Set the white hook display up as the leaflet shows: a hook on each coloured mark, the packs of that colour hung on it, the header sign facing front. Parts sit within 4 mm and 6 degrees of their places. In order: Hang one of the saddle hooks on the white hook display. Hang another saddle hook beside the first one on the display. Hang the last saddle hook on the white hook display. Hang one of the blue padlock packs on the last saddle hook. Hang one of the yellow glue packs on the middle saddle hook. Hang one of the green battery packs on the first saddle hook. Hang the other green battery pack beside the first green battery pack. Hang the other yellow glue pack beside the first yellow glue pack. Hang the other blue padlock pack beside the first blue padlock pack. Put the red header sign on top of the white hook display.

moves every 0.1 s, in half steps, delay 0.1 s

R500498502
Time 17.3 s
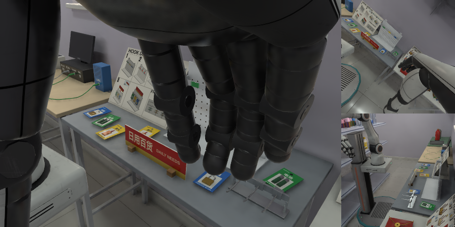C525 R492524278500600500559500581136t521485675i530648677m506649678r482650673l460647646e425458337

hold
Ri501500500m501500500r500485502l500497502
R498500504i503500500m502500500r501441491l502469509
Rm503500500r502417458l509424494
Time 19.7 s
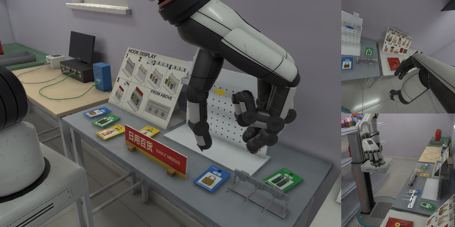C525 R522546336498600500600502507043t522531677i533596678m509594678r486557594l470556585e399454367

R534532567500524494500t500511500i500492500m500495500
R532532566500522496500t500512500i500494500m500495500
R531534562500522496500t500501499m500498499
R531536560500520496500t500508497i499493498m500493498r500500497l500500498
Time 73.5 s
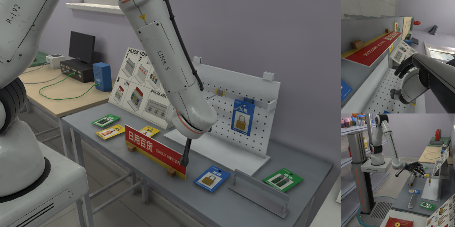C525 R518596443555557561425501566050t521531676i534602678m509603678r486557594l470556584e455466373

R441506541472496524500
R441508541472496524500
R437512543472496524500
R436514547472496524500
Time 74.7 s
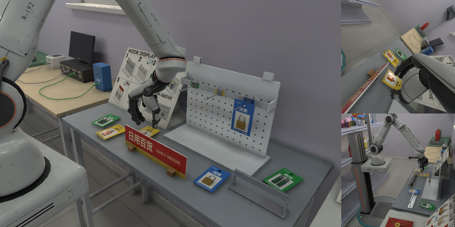C525 R473610471507600507419502559050t521531676i534602678m509603678r486557594l470556584e448472401

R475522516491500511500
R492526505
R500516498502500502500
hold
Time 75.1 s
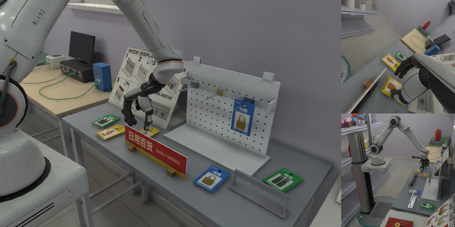C525 R468615474501600499419501559050t521531676i534602678m509603678r486557594l470556584e450476406

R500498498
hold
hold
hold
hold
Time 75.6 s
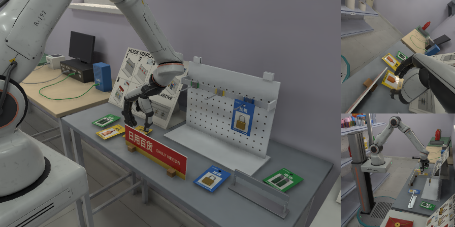C525 R468615474500600500419500559050t521531676i534602678m509603678r486557594l470556584e450476406

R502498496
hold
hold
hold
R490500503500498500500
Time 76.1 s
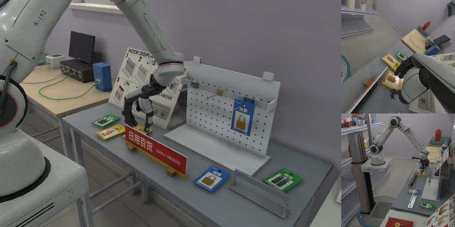C525 R468615474500600500419500559050t521531676i534602678m509603678r486557594l470556584e450476406

R481504510500494500500
R477514512500492500500
R479524510500494500500
R486526505
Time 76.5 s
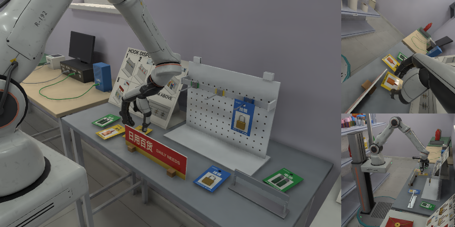C525 R465618476500600500417500555050t521531676i534602678m509603678r486557594l470556584e450478409

R494522500
R500510498
hold
hold
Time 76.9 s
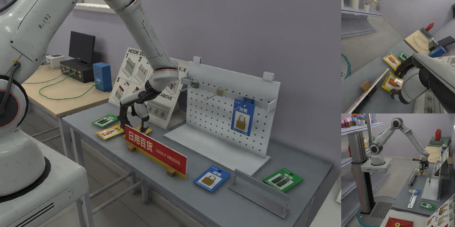C525 R463622477500600500416500555050t521531676i534602678m509603678r486557594l470556584e450479410

R500498498500498500500t500502500i500497500m500497500
Rt500505500i500495500m500495500
Ri500495500m500495500
Rt500504500i500495500m500495500
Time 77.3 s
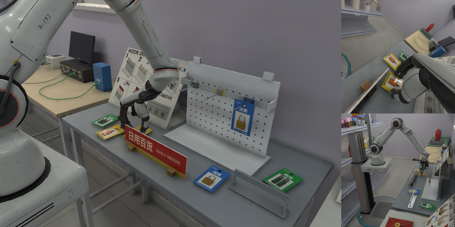C525 R463622477500600500416500554043t521534676i534598678m509599678r486557594l470556584e451480410

Rt500503500i500495500m500495500
Rt500499500i500499500m500499500
Rt500505499i499498499m500498499r500500499l500500499
Rr500501497l500500497
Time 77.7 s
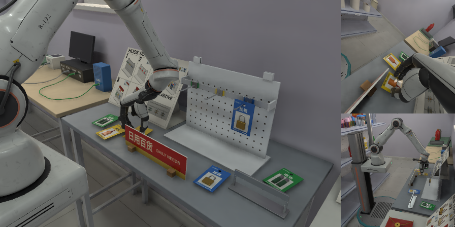C525 R463622477500600500416500554038t521535676i534595678m509595678r486557593l470556584e450480410

Rt501507499i500497499m500497499r500500496l500500497
Ri500497500r500501496l500501497
R500498498m500497499l500501498
hold
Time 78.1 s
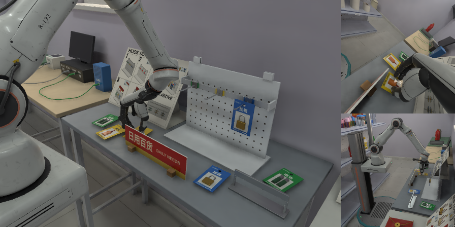C525 R463621477500600500416500554031t522541676i534593678m509593677r486558589l470557580e450479410

Rt500503500i500497500m500497500r500500499l501500499
Rt500503500m500497500r499500498l501500499
R500498498t500504499i500497499m500497499l500500498
Rt500505499i499497499m500497499r500501498
Rt500506498m500496498r500501497l500501498
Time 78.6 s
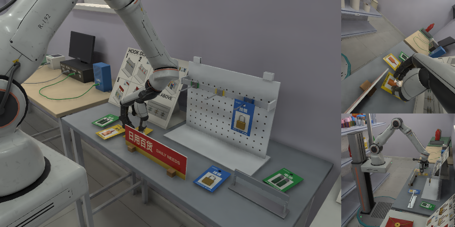C525 R463621477500600500416500554027t522542676i533589677m509592677r486558586l469557578e450479410

R500498498t500507498i500498499l501501498
Rt500508498m500495498r500501498l501501498
R500496498i500498499r500501498
Rt501509498i499497500m499494498r500501498l500500498
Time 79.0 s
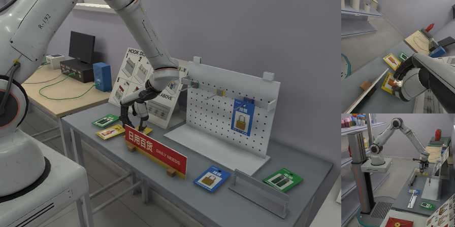C525 R463621477500600500416500554027t521543675i533589677m509593677r486559584l470558576e450479410

Rt502511498m499493498r499501498l500500498
Rt502511497i499496499r499501498l500501498
Rt502512496r500501498
Rr500501498l500501499
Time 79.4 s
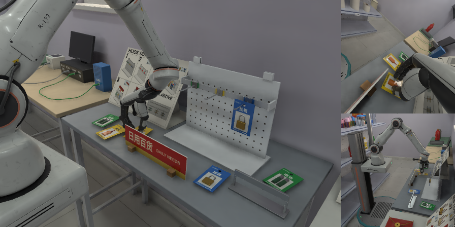C525 R463621477500600500416500554026t521543676i533589677m509593678r486560581l469559573e450479410

Rt502512497
Rm500492497
R500494498
R500482496504502500500
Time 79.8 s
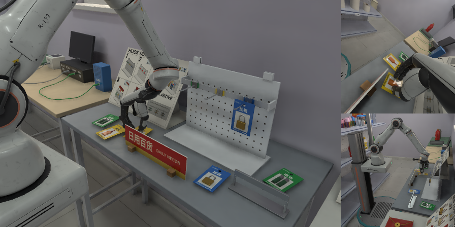C525 R463620477500600500416500554026t521543675i533588677m509593678r486561580l468559573e450479410

R502468496508502495500
R515454489513502489500
R530444479521504482500
R549438462524504480500
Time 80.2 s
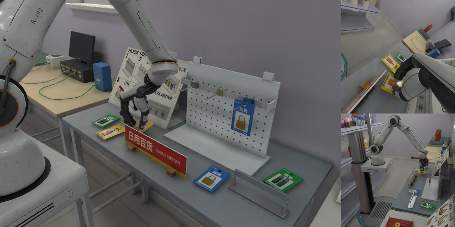C525 R467611475509599510417501556026t521543676i533588677m509593678r486561580l468559573e446471401

R560442445524504480500
R564454430525504482500
R564466420524504480500
R559478415524504478500
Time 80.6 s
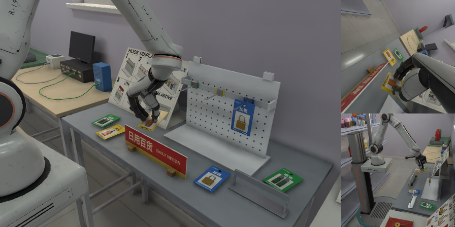C525 R482600462524593529419502559026t521543676i533588677m509593678r486561580l468559573e441462385

R555486413526504478500
R550490420526504478500
R546492428526506478500
R543494438526506476500
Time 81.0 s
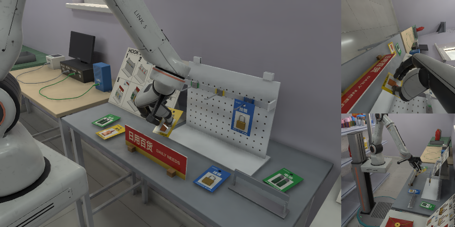C525 R494597446540579547422502562026t521543676i533588677m509593678r486561580l468559573e440459374

R538494447526506476500
R534494455526506478500
R533492461526506478500
R532492469528506476500
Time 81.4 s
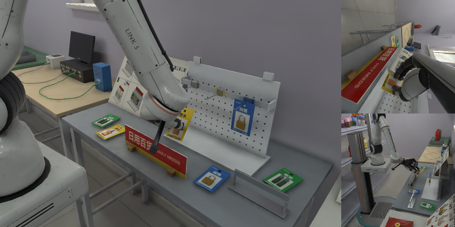C525 R503594436554559560425501566026t521543676i533588677m509593678r486561580l468559573e446461368

R530490475528506476500
R529490482528506478500
R525488488528504478500
R522490494528504478500
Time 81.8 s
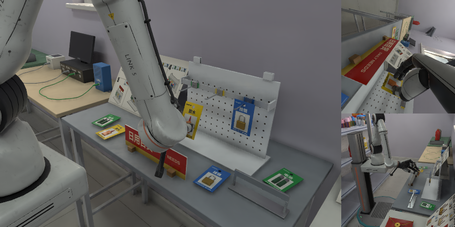C525 R510590432565535568428499569026t521543676i533588677m509593678r486561580l468559573e457466364

R520492498528504478500
R514496503522504480500
R508500505517504487500
R511500513511502493500
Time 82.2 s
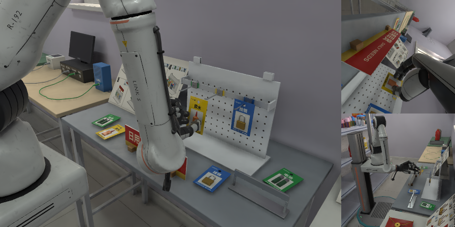C525 R514588432570514570430497571026t521543676i533588677m509593678r486561580l468559573e468474363

R516500521
R511500515
hold
hold
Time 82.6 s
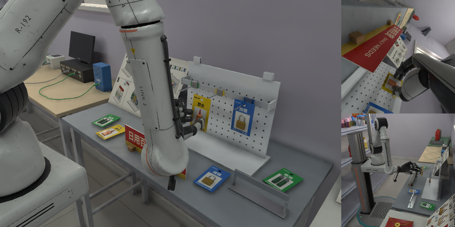C525 R517588435571511570430497571026t521543676i533588677m509593678r486561580l468559573e470476365

hold
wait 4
R498498502
hold
R498500500
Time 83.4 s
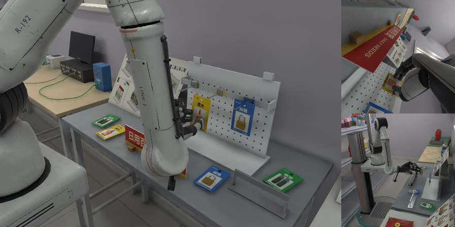C525 R516588435571511570430496571026t521543676i533588677m509593678r486561580l468559573e470476365

hold
hold
R502498504498496502500
R509496509496494504500
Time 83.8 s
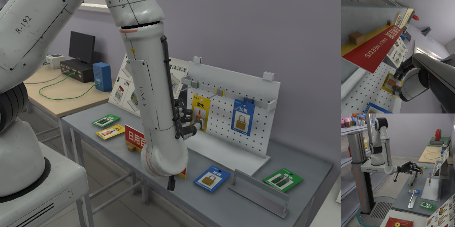C525 R516588435570512570430496571026t521543676i533588677m509593678r486561580l468559573e470476365

R511498509496496504500
R509498509
R507500509
R507502509
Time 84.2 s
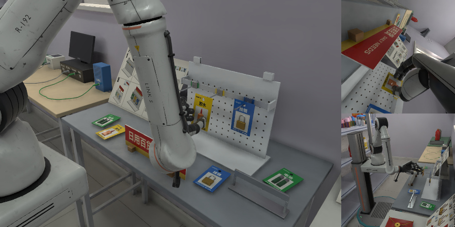C525 R519588438568515572428496569026t521543676i533588677m509593678r486561580l468559573e469476367

R507502509
R509502509
R511504513504500496500
R515506517505500494500
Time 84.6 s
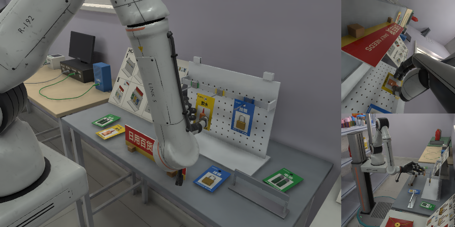C525 R521589440568514572428496569026t521543676i533588677m509593678r486561580l468559573e471478368

R520506522507500493500
R522502526507500493500
R524502528507500493500
R524502526507500493500
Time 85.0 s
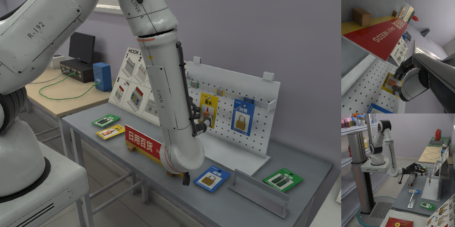C525 R526590445569507572428496569026t521543676i533588677m509593678r486561580l468559573e476483372

R520504522505500494500
R515504517505500494500
R509504509
R502504504m499493497
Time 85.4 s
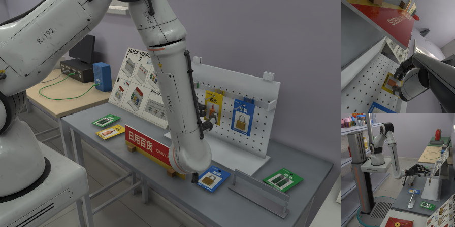C525 R530591450569501573427496569026t521543676i533588677m509593678r486561580l468559573e479487375

R500502500t502507498i500500499m499496498r500499502l501499502
Rt501497500i501507500m500503499r500498506l501499504
R498500500t501491501i501511501m500507500r500499508l501498506
Rt500489502m500507501r500499505l501497509
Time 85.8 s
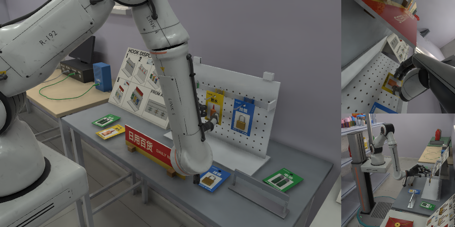C525 R531591451569501573428496569030t521542675i533593677m509594677r486559585l469558576e480488375

Rt500493501i500505501r500500503
Rr500500503
Rr500500503l501500502
Rr500500503
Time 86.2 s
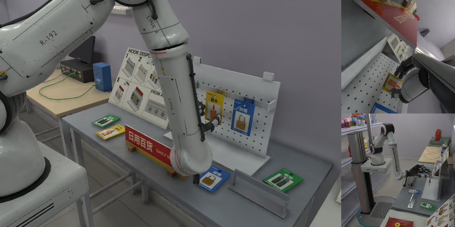C525 R531591451569501573428496569045t521533677i533600678m509600678r486559590l469555584e480488375

Rr500499502
Rr500499502
hold
Rr500499501
R496498494
R478498478
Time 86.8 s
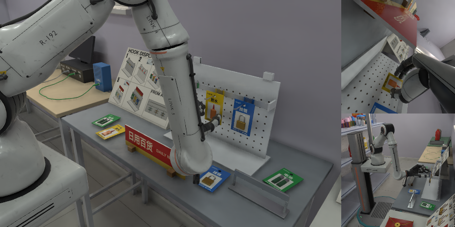C525 R531591451569501573428496569046t521533677i533600678m509600678r486557594l470555585e479488375

R465498463
R472498472
R489498489
hold
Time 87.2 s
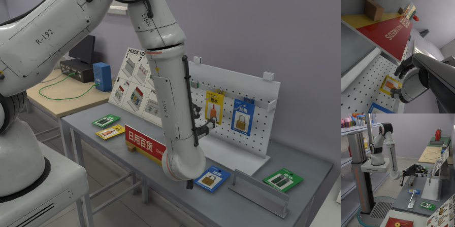C525 R525591445569501572428496569046t521533677i533600678m509600678r486557594l470555585e479486372

hold
B500499500
B496493500
B490483500
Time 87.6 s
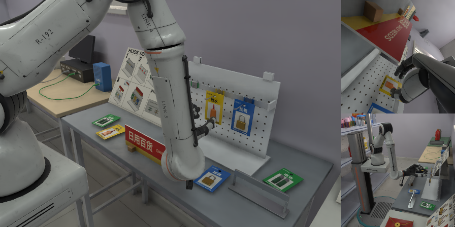C525 R526591445569501573428496569046t521533677i533600678m509600678r486557594l470555585e479486370

B484471500
B479460500
B475452500
B473448500
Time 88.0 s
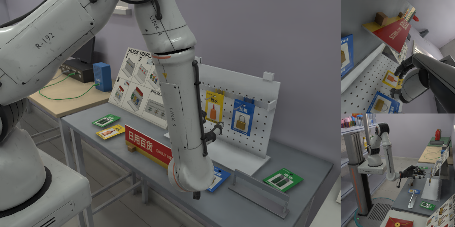C525 R532591430569501572428496569046t521533677i533600678m509600678r486557594l470555585e487486354

B472447500
B473449500
B476455500
B481464500
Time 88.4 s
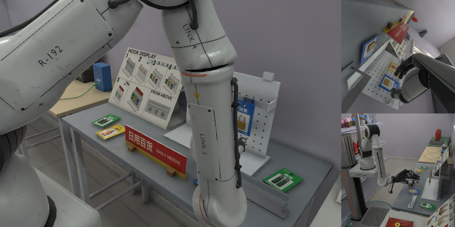C525 R544591407569501573427496569046t521533677i533600678m509600678r486557594l470555585e499486331

B486474500
B492486500
hold
hold
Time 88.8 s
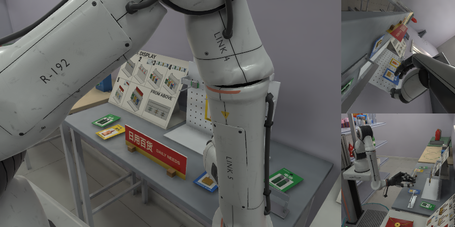C525 R549591397569501573427496569046t521533677i533600678m509600678r486557594l470555585e502486324

hold
hold
hold
hold
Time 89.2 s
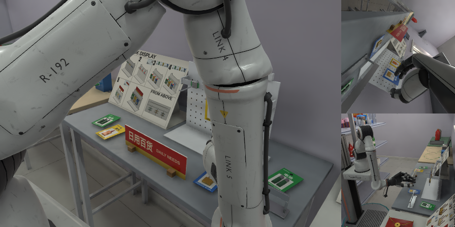C525 R549591397569501573428496569046t521533677i533600678m509600678r486557594l470555585e502486324

hold
R516500505495500506500t500497500i500503500m500502500
R537504511487502515500
R556514517482502522500
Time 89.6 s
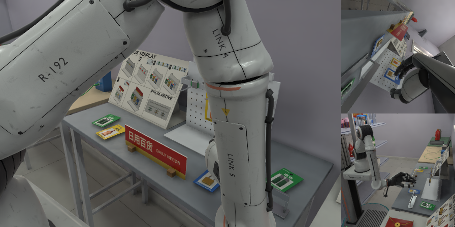C525 R553592398569508572428495569050t521531677i533602678m509602678r486557594l470555585e501485324

R566524521478502524500
R570524522474504526500
R564524521474504528500
R554520518474504528500
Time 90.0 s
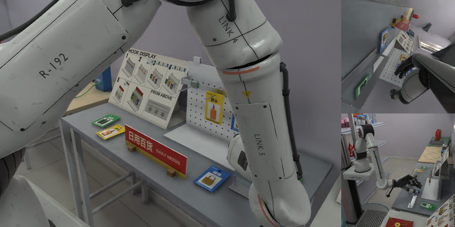C525 R568599403566533567430494571051t521530677i533603678m509602678r486557594l470555585e500485327

R547518516474504528500
R542516517474504528500
R533514515474504526500
R527510512474504526500
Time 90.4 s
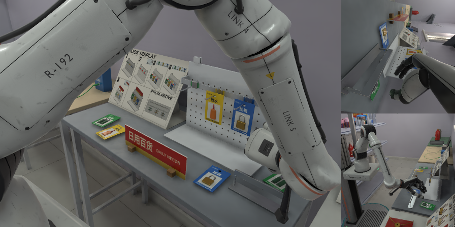C525 R577605406558559557433494574051t521530677i533603678m509602678r486557594l470555585e500486331

R521506510476504526500
R517504509476504526500
R513502509476504526500
R509502507476506526500
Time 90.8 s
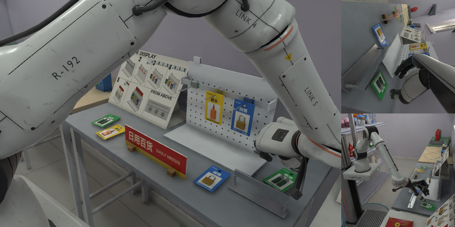C525 R581608408545578543436494577051t521530677i533603678m509602678r486557594l470555585e502489334

R508500505476506526500
R508500505476504528500
R508502505474504528500
R508502505476504526500
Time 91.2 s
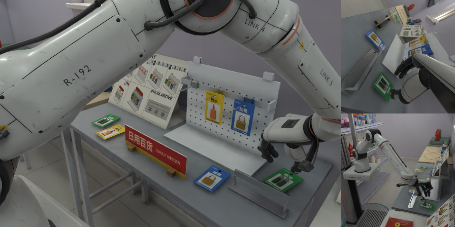C525 R582610408527593526439496579051t521530677i533603678m509602678r486557594l470555585e505496339

R506502505476504526500
R506502505476504526500
R508504505478504524500
R506504503482504522500
